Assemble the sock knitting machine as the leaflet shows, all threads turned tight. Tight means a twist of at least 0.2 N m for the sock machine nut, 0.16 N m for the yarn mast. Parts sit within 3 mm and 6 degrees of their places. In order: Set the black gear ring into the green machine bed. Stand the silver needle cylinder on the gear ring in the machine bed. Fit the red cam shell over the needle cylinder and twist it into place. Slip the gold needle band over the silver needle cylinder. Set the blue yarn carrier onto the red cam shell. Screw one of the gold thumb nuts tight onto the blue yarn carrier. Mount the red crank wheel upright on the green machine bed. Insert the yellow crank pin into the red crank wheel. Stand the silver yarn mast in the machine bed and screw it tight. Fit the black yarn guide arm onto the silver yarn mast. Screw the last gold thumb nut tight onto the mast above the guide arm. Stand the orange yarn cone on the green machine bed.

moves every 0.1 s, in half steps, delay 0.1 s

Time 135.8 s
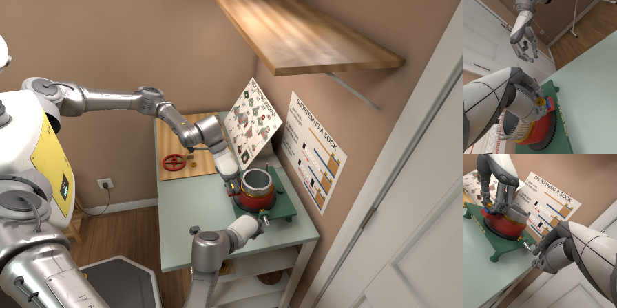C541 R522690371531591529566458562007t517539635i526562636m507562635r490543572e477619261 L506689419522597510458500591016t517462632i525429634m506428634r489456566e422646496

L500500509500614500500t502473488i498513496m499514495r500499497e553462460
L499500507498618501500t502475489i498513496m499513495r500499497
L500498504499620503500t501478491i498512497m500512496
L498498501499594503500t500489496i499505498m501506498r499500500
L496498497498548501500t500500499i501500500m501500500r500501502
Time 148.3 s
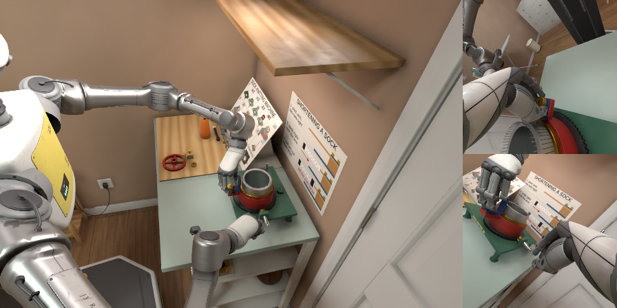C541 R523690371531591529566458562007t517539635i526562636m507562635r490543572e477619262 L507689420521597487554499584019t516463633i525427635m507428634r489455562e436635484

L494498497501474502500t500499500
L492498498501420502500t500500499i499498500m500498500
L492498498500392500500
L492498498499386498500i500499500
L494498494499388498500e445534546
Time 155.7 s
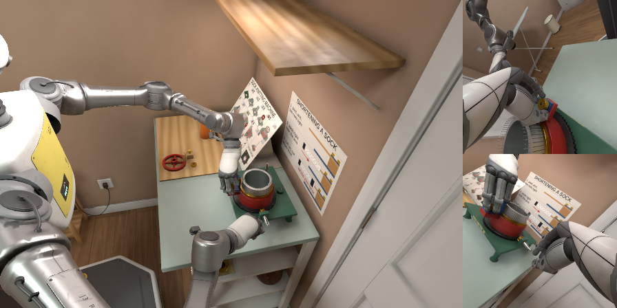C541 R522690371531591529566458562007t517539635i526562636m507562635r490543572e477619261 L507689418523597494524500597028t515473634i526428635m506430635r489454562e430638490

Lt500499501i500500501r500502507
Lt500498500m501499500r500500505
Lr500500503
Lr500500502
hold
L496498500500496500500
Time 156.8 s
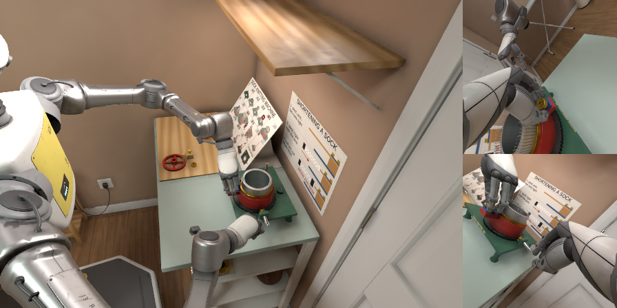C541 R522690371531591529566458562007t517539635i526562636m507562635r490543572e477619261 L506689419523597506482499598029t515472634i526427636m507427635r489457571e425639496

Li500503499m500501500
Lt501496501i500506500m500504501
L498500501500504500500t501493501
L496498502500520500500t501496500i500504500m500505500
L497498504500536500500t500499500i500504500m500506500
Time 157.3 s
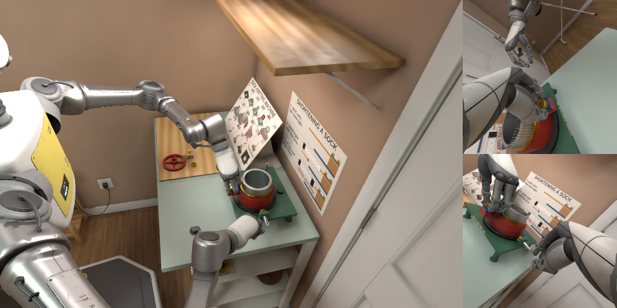C541 R522690371531591529566458562007t517539635i526562636m507562635r490543572e477619261 L506689419523597508469499595022t515469635i526432636m507430636r489457571e423642497

L497498504500546500500t501487496i499507498m500506497r500500499
L499498503498548501500t503474491i498513496m499511495r500500497
L497498504498548501500t504467487i497516494m499513493
L496496502500544500500t503470488i497515494r500500497
L497496499500528500500t503470489i497516494r500500497
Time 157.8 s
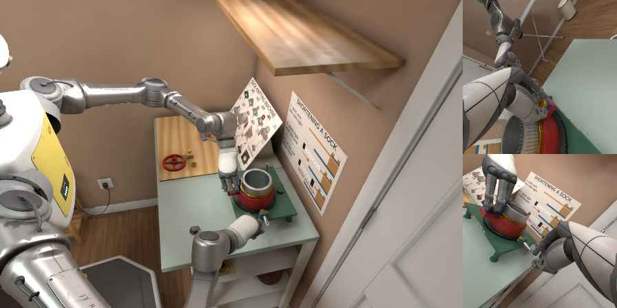C541 R522690371531591529566458562007t517539635i526562636m507562635r490543572e477619261 L507689419524597498508500600017t516466634i526433636m506433635r489457569e427637495

L497496499500512500500t503472489r500500497
Lt502472489m500511495r500500497
Lt502474490m500510495r500499497
Lt501480494i498512496m500507497r500500498
Lt500493498i499504499m500503499r500500501
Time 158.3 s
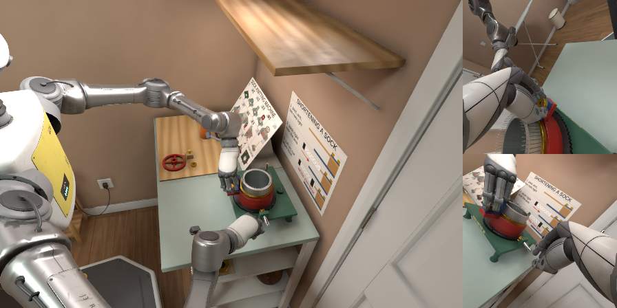C541 R522690371531591529566458562007t517539635i526562636m507562635r490543572e477619261 L507689419524597496517500599017t516466634i526432636m506434635r489456564e429636493

Lt500501500i500499500m500499500
hold
Li500499500
Lt500500499m500499500
Lt500502500i500497500m500497500
Lt499504500i500495500m500493500r500500502
Lt499504500m501495500r500500504
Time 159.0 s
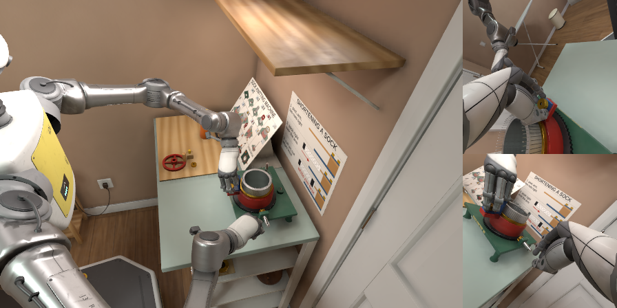C541 R522690371531591529566458562007t517539635i526562636m507562635r490543572e477619261 L507689419524597496517500599023t515470634i526430636m506432635r489456565e429636493

Lt500502500i500498500r500500505
Lm501499500
Lt500499500
Lr500500501
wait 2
L496478502
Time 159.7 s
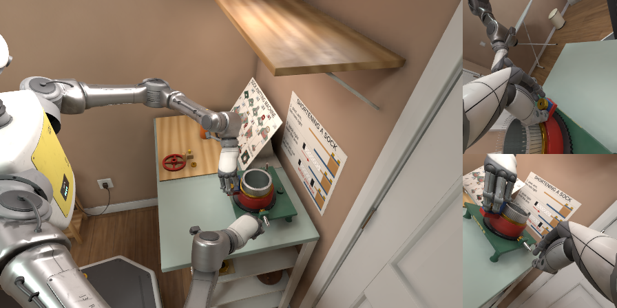C541 R522690371531591529566458562007t517539635i526562636m507562635r490543572e477619261 L507689419524597496517500599030t515472634i526426636m507426635r489456571e429636493

L496456502
L497442499
L497446499
L497464499
L496486502
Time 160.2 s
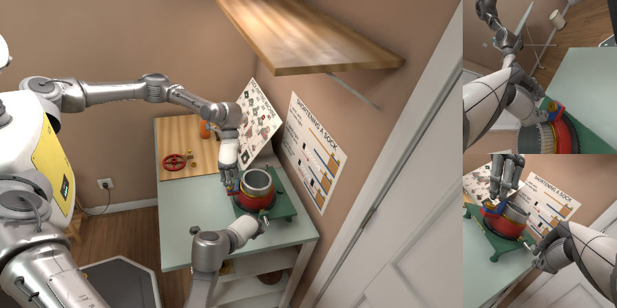C541 R522690371531591529566458562007t517539635i526562636m507562635r490543572e477619261 L507678419524597496517500599030t515472634i526426636m507426635r489456571e430632494

hold
hold
hold
Re492524493
Re479556486
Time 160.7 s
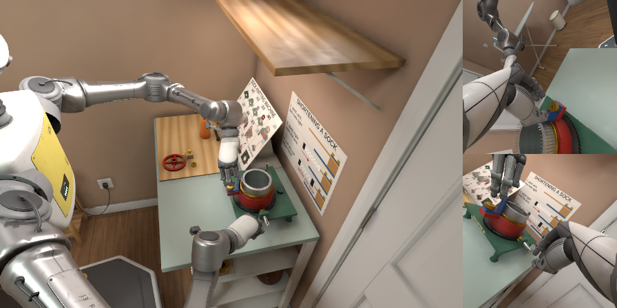C541 R522690371531591529566458562007t517539635i526562636m507562635r490543572e477619261 L507677419524597496517500599030t515472634i526426636m507426635r489456571e430631494

Re471570479
Re469576485
R496498502e467580488
Re465582494
Re462584498
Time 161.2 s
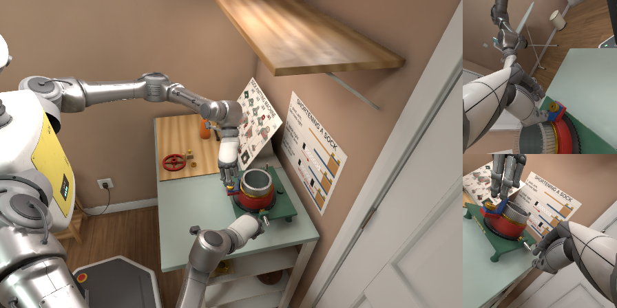C541 R522690371530591529566458562007t517539635i526562636m507562635r490543572e470635257 L507677419524597496517500599030t515472634i526426636m507426635r489456571e430631494

R498498501499500498500e461588503
Re460590510
Re457592517
Re454594525
Re456586528
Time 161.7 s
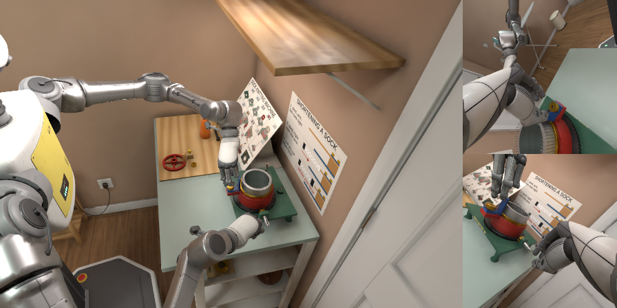C541 R522690371530591529566458563007t517539635i526562636m507562635r490543572e459656258 L507677419524597496517500599030t515472634i526426636m507426635r489456571e430631494

hold
hold
R498498501
hold
Rt500501499
R486500517497496499500t500498499i500503499m500503500 L492496518497492499500
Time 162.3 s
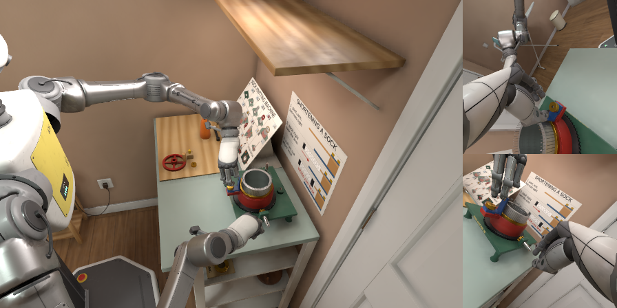C541 R522690371530591529566458562007t517539635i526562636m507562635r490543572e453667261 L507677419524597496517500599030t515472634i526426636m507426635r489456571e430631494

R466502543496488500500t499494500i500506500m500507501 L482494546495480498500
R447504567494478501500t498490500i500510500m500510500 L471494577491468496500e430504565
R434504581489474501500t498489500i500511500m500511500 L462494598488460495500e407502577
R426506585489472501500t498489500i500511500m500511500 L459494609486454494500
R422504583490472503500t498491500i500509500m500509500 L459494610486454494500
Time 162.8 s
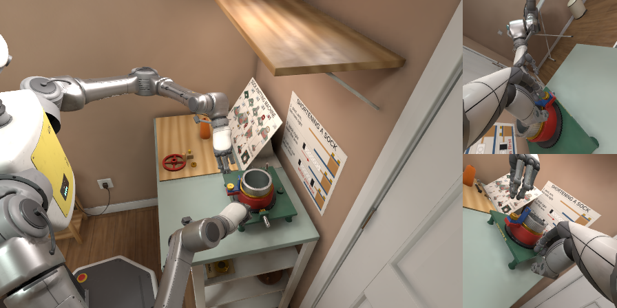C541 R511692385526592528556462574029t515529634i526573635m507573635r490543572e459668267 L501676435527596496493506600030t515472634i526426636m507426635r489456571e416631506

R420506579490472503500 L459492609486454496500
R420504579490474503500 L459494609486454496500
R422506578490474503500 L460494608486452496500
R420504579490472503500 L460494608486452496500
R422504578490472503500 L460492608486452494500e399482527
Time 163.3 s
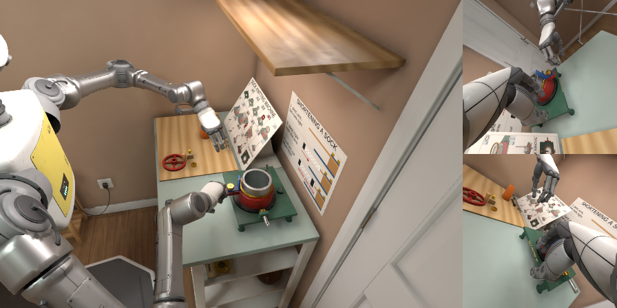C541 R491694406518595524537471588043t514521634i526580635m507580635r490543572e468670282 L492675464533594497453519586030t515472634i526426636m507426635r489456571e387631521

R422504578490474503500 L460494608486454494500
R422504578492474502500 L460492608486454496500
R422504578492474502500 L459494606486452496500
R422506578490472503500 L461492605488452495500
R420506579490472503500 L461494605488452495500
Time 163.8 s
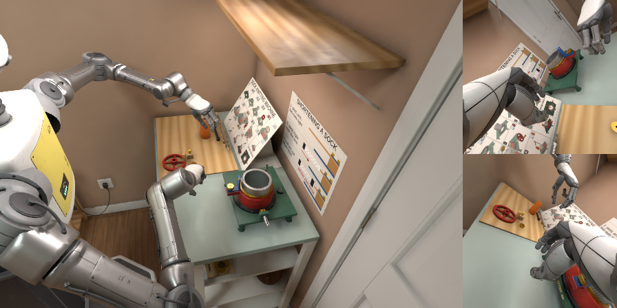C541 R471696426511597520516479597043t514521634i526580635m507580635r490543572e475672304 L482673492538593499424532556030t515472634i526426636m507426635r489456571e361626526

R425506581490472503500 L461494605488452495500
R430506585490472503500e517476607 L461494605486452496500
R439508590490472503500e514468611 L462492607486452496500
R446510593490472503500 L462494607488452495500
R453512598490470503500 L463494604488452495500
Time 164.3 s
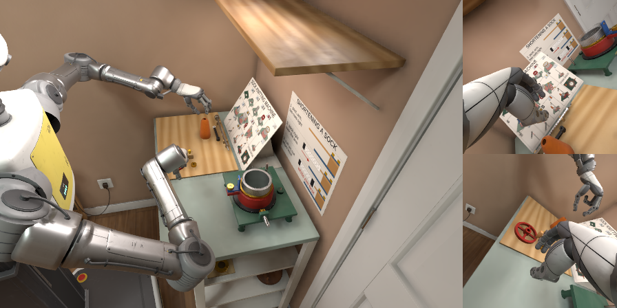C541 R453698449505599511491489599043t514521634i526580635m507580635r490543572e480667332 L472672520540592504409539516030t515472634i526426636m507426635r489456571e343627525

R460512603490470503500 L462494602488454495500
R467512604492470502500 L469494590491460496500
R472512604492470502500 L475496568492468498500
R479510591492474502500 L485496540496478497500
R483508573495480503500 L492498515
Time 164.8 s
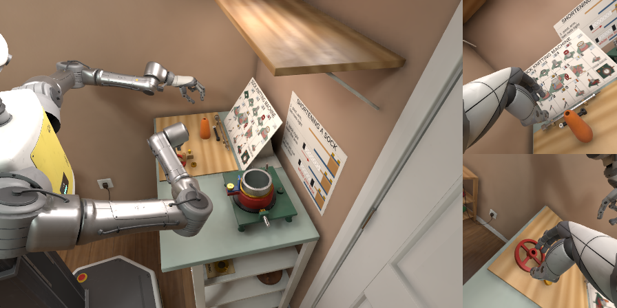C541 R444703475501600502465499594043t514521634i526580635m507580635r490543572e477655363 L465670543541591509411542481030t515472634i526426636m507426635r489456571e334635522

R489504542498488501500
hold
R500496500
hold
hold
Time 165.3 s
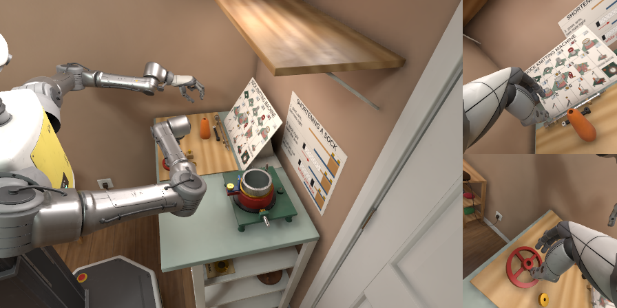C541 R442703483500600500458500591043t514521634i526580635m507580635r490543572e473650375 L465670544541591510412542479030t515472634i526426636m507426635r489456571e334637521

hold
hold
L499498494
hold
hold
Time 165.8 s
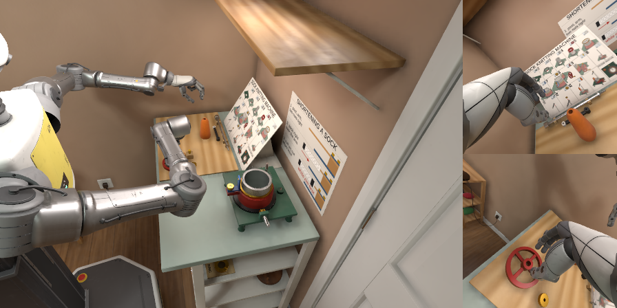C541 R442704483500600500458500591043t514521634i526580635m507580635r490543572e472650375 L464671544541591510412542479030t515472634i526426636m507426635r489456571e334637521

hold
R501522497
R502544499
R499554498
R499548498
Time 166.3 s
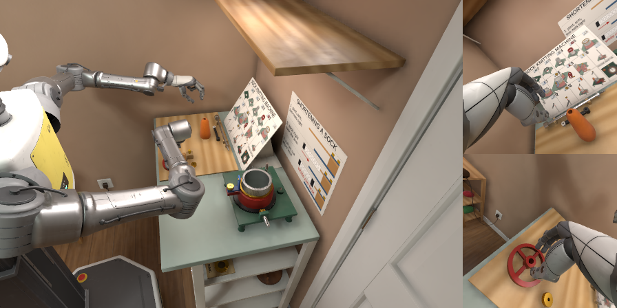C541 R443710483500600500458500591043t514521634i526580635m507580635r490543572e471652375 L465671544541591510412542479030t515472634i526426636m507426635r489456571e334638521

R499538498
R499526498
hold
R498502496
Rm500501501
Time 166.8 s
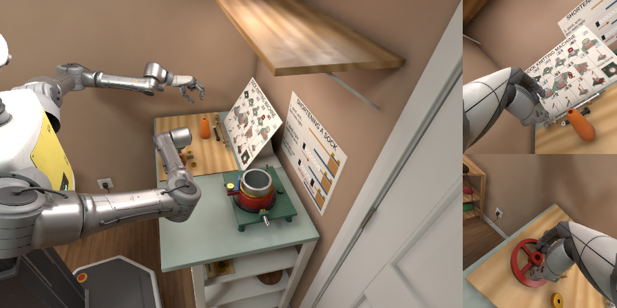C541 R442717483500600500458500591043t514521634i526580635m507580634r490543572e468656375 L464671544541591510412542479030t515472634i526426636m507426635r489456571e334637521

Rt501504500i500498500m500500501
Rt501507500i500494500m500496501
Rt501508500i500491500m500493501
Rt501505500i500495500m500490501
Rt500499500i500494500m500496500
Rm500496500
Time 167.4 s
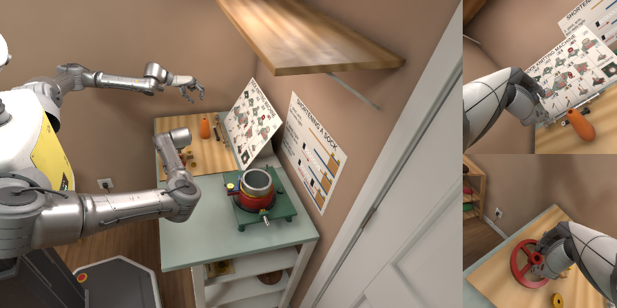C541 R442717483500600501458499591030t515527635i526572636m507573635r490543572e468656375 L464671544541591510412542479030t515472634i526426636m507426635r489456571e334638521

Rt501509498i499496499m500498499r500500499
Rt502524493i498491497m500491497r500500497
Rt504536487i498486494m499486494
Rt503533488i498484495m499489496r500500497
Rt503529490i497482494r500500497
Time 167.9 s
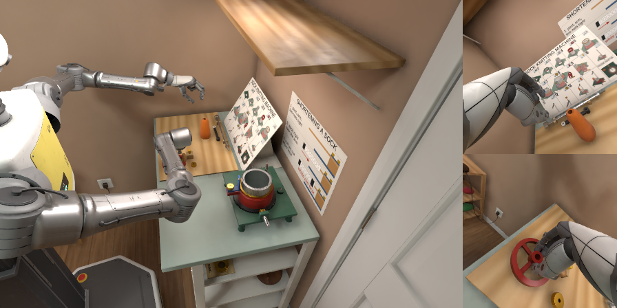C541 R442717483500600500458500591021t515531633i526570635m507567633r490543569e468657375 L465671544541591510412542479030t515472634i526426636m507426635r489456571e334638521

Rt502526491i497483495m500493498r500500497
Rt501522493i498487496m501494498r500500497
R499496498t501517495i498489497m501497499r500500497
R499480498t500514496i498491497m501498499r500501497
R500460496t499507498i498494498m500501500r500501497
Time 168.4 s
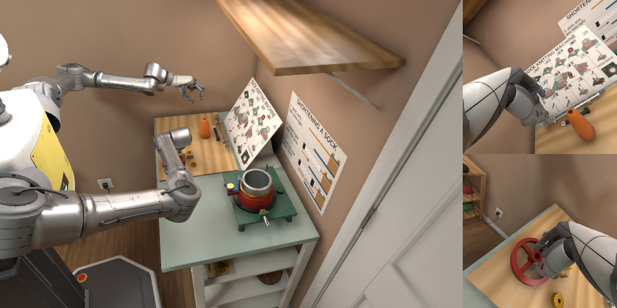C541 R442717483500600500458500591021t516532634i526571635m507566634r490543565e468656375 L464671544541591510412542479030t515472634i526426636m507426635r489456571e334638521

R502434492t499507498
R507416483501500502500t499508498i498490498m500499500r499501498
R520408462506504506500t500513497i498488497m500496499e547466461
R535414438508508511500t500516496i499487497m500495498r499502499
R545420419509510513500t500517495m500494498
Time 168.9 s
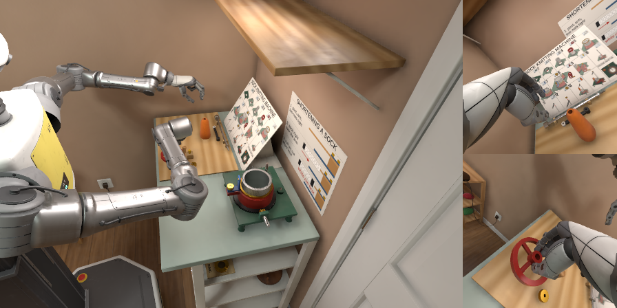C541 R444701480499600502459498591023t515531634i525571636m507568634r489545561e475650371 L464671544541591510412542479030t515472634i526426636m507426635r489456571e334637521

R548426413509510516500t500516496m500496499
R549430410509512516500t500514496i498491497m500497499
R550430412509512516500t499512497i498492498m500498499
R549430410510510515500t499510497i498493498m500499499
R550430412510510515500t499509498m500499500
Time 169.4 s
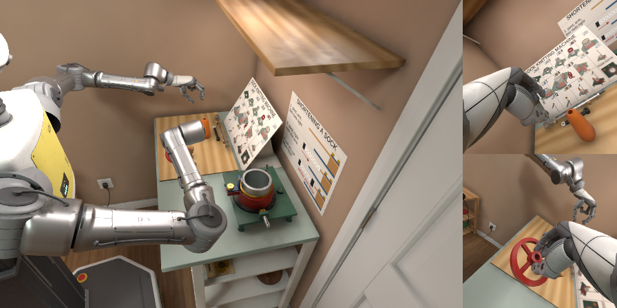C541 R456683460487599511469485594022t515531634i526570636m507567634r489546561e488649345 L465671544541591510412542479030t515472634i526426636m507426635r489456571e334637521

R549432410509510516500t499509498i499493498
R550432412509510516500t499509498i499491498
R554434410511512517500t499509498
R555438409512514518500t499509498i499493498m500499499
R561448406513516520500t499508498i499495498
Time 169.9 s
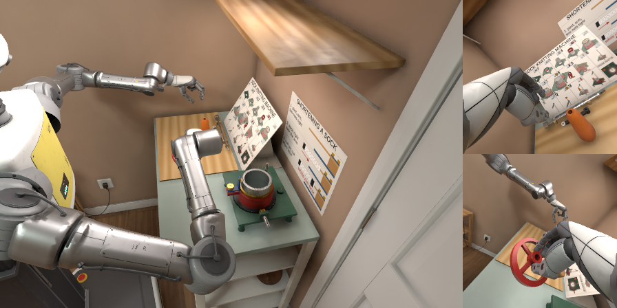C541 R468666438477595523481473594023t515530634i526570636m507567635r489546561e492645317 L465671544541591510412542479030t515472634i526426636m507426635r489456571e334637521

R567456405515516524500t499508498m500501500
R573468404519518526500t499507498r500500501
R578480404520522528500t499509498i498493498m500499500
R581492406521524530500t499511497i498492498m500498499
R584498407522524532500t499513497m500497499r500500499
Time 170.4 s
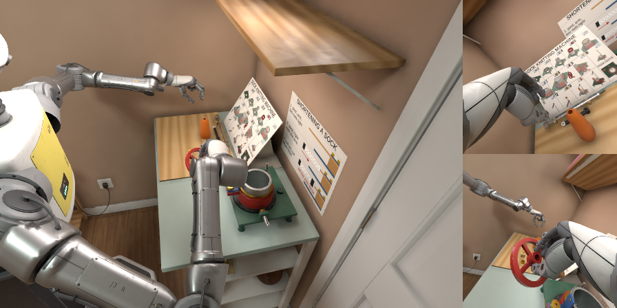C541 R485656415464584541503457590024t515529634i526569635m507568635r489546561e486645288 L465671544541591510412542479030t515472634i526426636m507426635r489456571e334637521

R584502407522524533500t499513497
R584504407522524533500t499513497
R583508410524526532500t499513497e449542457
R584514412524526532500t499513497m500499500e452544469
R583528417525526534500t499512497i499493498e454554486
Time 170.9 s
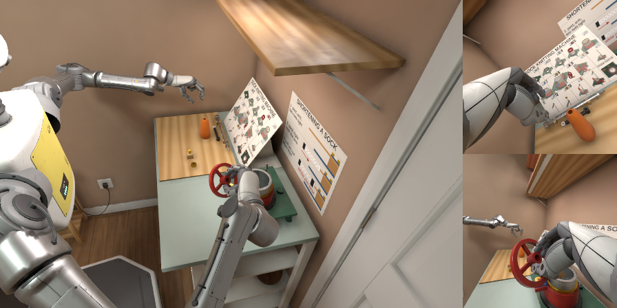C541 R506656393455561565535445576023t515529634i525569635m507567634r489546560e472654271 L465671544541591510412542479030t515472634i526426636m507426635r489456571e334637521

R581546427524526537500t499512497
R574570447523526535500t499511497 L499498498
R567590464524526532500t499511497i499494498
R556604481522524529500t499511497
R550610491520522528500t499511497e477566562
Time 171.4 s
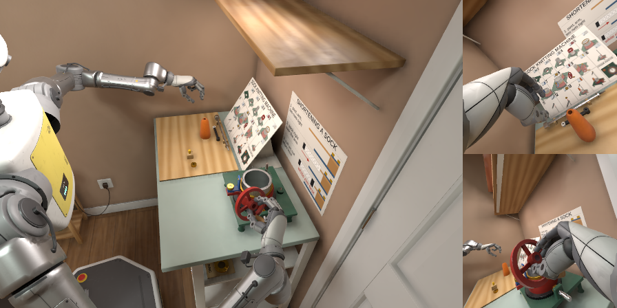C541 R526668377458532585566447553023t515529634i525569635m507567635r489546560e460671272 L465670544541591510412542479030t515472634i526426636m507426635r489456571e334637521

R545610499519520526500t499513497i499493498e485556569
R543612500518520525500t499514497m500498499
R541608501518520525500t499515497i499492498m500497499
R536598503515518524500t499514497
R522572515511514517500t499514497m500498499
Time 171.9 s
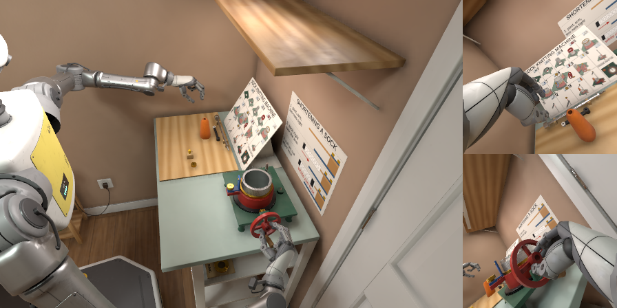C541 R540696376470507595585457530023t515529634i525569635m507567634r489546560e455685290 L465671544541591510412542479030t515472634i526426636m507426635r489456571e334637521

R509542525506508511500t498512497i500494498
R500516521t498511497m500499499
Rt498510498i500495499
Rt498510497i499494498
Rt498511497m500499500
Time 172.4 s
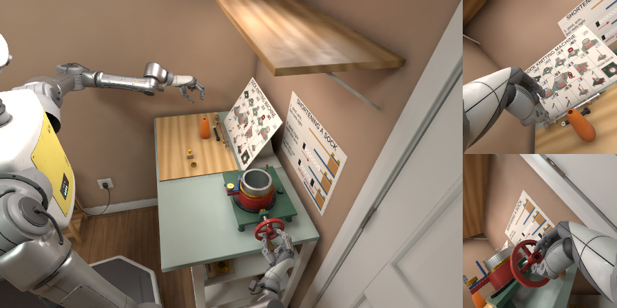C541 R543706380476500597590463522023t515529635i526569635m507567634r489546560e456689300 L465671544541591510412542479030t515472634i526426636m507426635r489456571e334637521

R499498498502500499500t498511497
R498496501506502499500t498513497i499493498m500498500
R496496502510502497500t499515496i499492498m500497499
R496498505510502497500t499515496
R495496507508502498500t498515496
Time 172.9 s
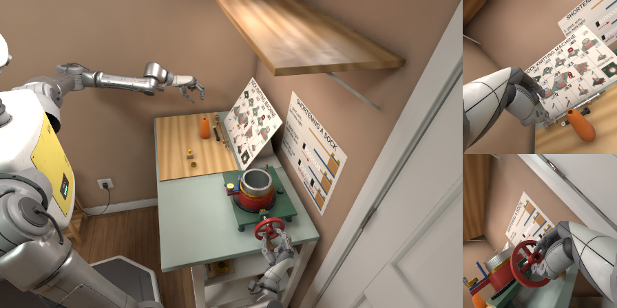C541 R543706380477497597590462520023t515529634i526569635m507567634r489546560e456689301 L465671544541591510412542479030t515472634i526426636m507426635r489456571e334637521

R496496509t498514496
R496496509t498514497
Rt498513497
R496498502t498513497
Rt498513497i498493498m500498500
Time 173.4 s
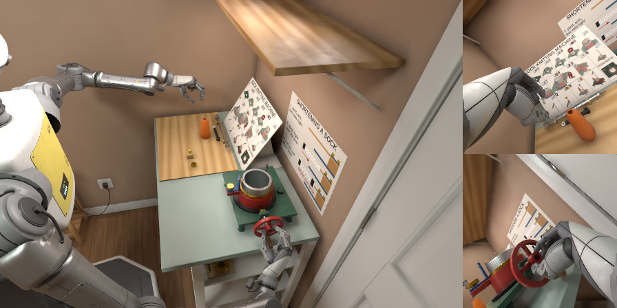C541 R542706383478494597590460518023t515529634i526569635m507567634r489546560e455690304 L465671544541591510412542479030t515472634i526426636m507426635r489456571e334637521

Rt498513497
R497498499t498512497
R497498506t498511497i499493498m500498499
R494498514t498511497i499494498
R493496520t498511497m500499499e505498509
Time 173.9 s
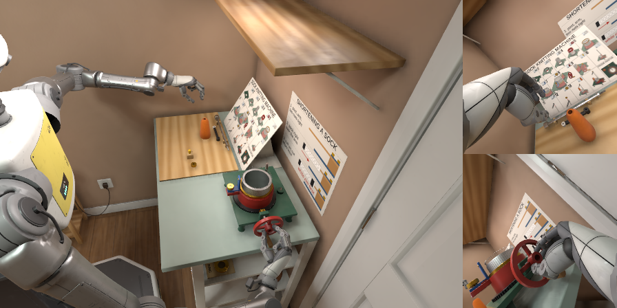C541 R542706383478494597590460518023t515529634i526569635m507567635r489546560e455690304 L465671544541591510412542479030t515472634i526426636m507426635r489456571e334637521

R493496520t498511497e505498509
R493498520t498513497i499492498m500497499e504500512
R493498520t498515496i499491498e502502512
R493498517t498516496m500496499
R494498514t498515496
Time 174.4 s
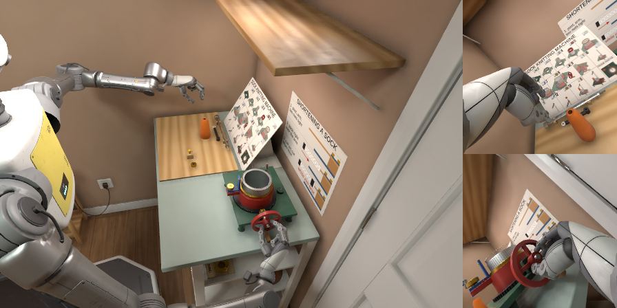C541 R541706388478494597590460518023t515530634i526569635m507567634r489546560e455691306 L465671544541591510412542479030t515472634i526426636m507426635r489456571e334637521

R496498509t498514497
Rt498513497i498492498m500497499
Rt498512497m500498499
Rt498511497i499494498
Rt498508498i500496499m500499500
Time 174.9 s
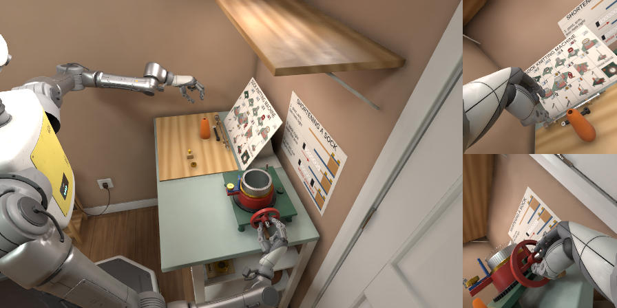C541 R540706391478494597590460518023t515530634i526569636m507567634r489546560e455691307 L465671544541591510412542479030t515472634i526426636m507426635r489456571e334637521

Rt499503500i500498500m500499500
Rt500499500i499500500m500500499
Ri499500500m500501500
Ri500501500m500501500
Rt500499500i500501500m500501501
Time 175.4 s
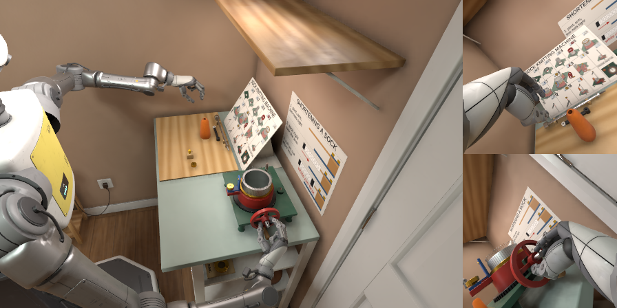C541 R540706391478494597590460518026t515528635i526570636m507568634r489546560e455691307 L465671544541591510412542479030t515472634i526426636m507426635r489456571e334637521

Rt500497500i500503500m500503500
Rt499494499i500507499m500508500r500499503
Rt499494499i500508499m500510500r501498506
Rt499497500i500506500r501497507
Rr500498507
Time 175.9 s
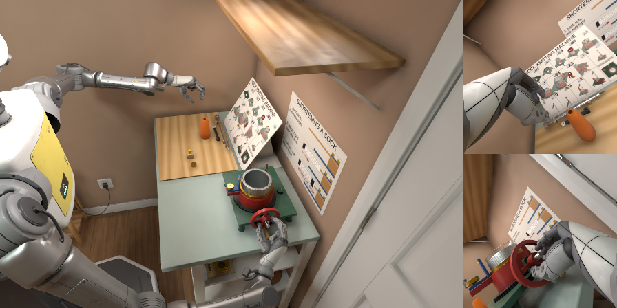C541 R540706391478494597590460518038t514523634i526577635m507576635r489545563e455691307 L465671544541591510412542479030t515472634i526426636m507426635r489456571e334637521

hold
R498498496r500500503
R502500483
R506500469
R509500454r500500501
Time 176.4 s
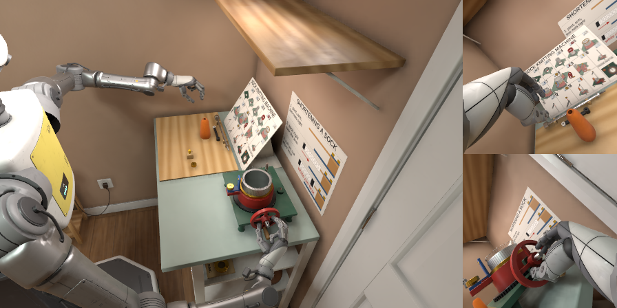C541 R540706390478494597590460518042t514522634i526580636m507580635r489543571e455691307 L465671544541591510412542479030t515472634i526426636m507426635r489456571e334637521

R510500447
R510502447
R507502458
R505498475
R501498490
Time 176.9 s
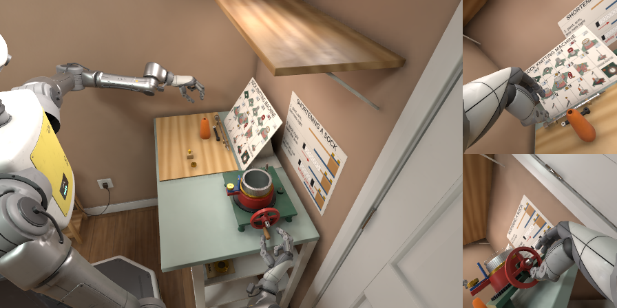C541 R543707379478494597590460518042t514522634i526580636m507580635r489543571e456689303 L465671544541591510412542479030t515472634i526426636m507426635r489456571e334637521

hold
hold
hold
R493464508498498496500t500503500i500498500m500499500
R485430519494494494500t501506500i500494500m500496500e493496461
R478402527493492492500e497488447
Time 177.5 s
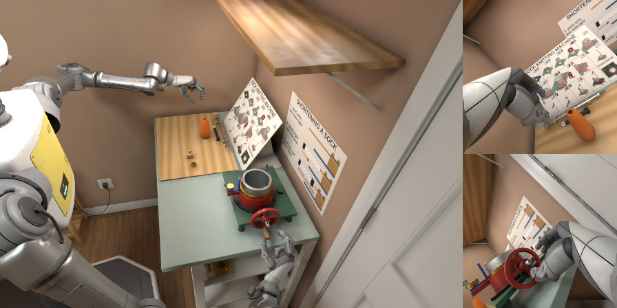C541 R543705379477494597590460519041t514522634i526579636m507579635r489543571e455689301 L465671544541591510412542479030t515472634i526426636m507426635r489456571e334637521

R475392529493492492500m500496500e506480447
R471390538490490490500t500506499i500497500r500500499
R465396548488488486500t500501500i500499500m500499500r500501500
R456410562486486483500m500499500
R447428574483482482500i500501500e546452484
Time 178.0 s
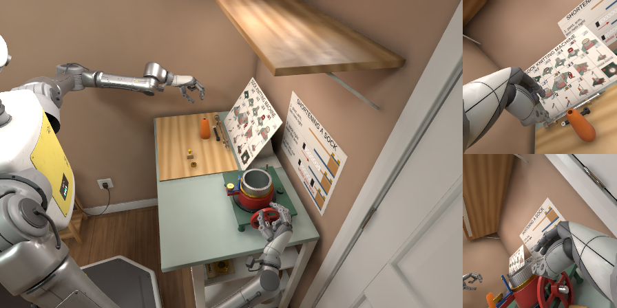C541 R536679388469505595584454530028t515530634i526573636m507574635r489543571e457684288 L465670544541591510412542479030t515472634i526426636m507426635r489456571e334637521

R441450584480480479500
R436470591476478477500t500499500r500499500
R433484595475476475500
R433490595475476475500e562446535
R433492595477478474500e564440543
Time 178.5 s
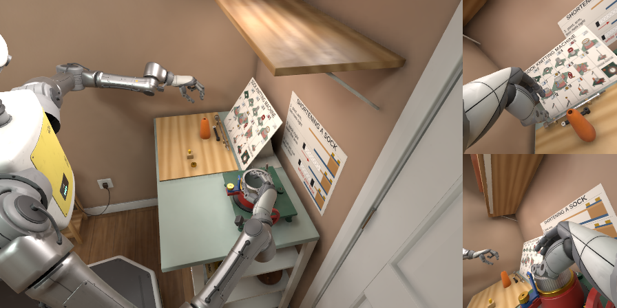C541 R520669410456529585567448553030t515528634i526574636m507574635r489543571e470672288 L465671544541591510412542479030t515472634i526426636m507426635r489456571e334637521

R431492596477478474500
R431492596475476475500
R431492596475476475500
R432492598475478475500e557424585
R430496597475478475500e551422595
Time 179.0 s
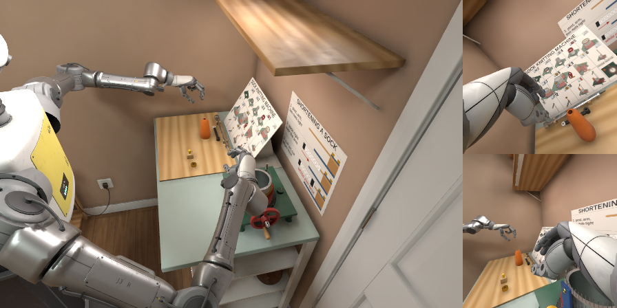C541 R503669435449556565542450576030t515528634i526574636m507574635r489543571e485656302 L465671544541591510412542479030t515472634i526426636m507426635r489456571e334637521

R431502596477478474500e538432604
R431512596477478474500
R432524593478480476500
R435536590478480476500
R436546584479480477500
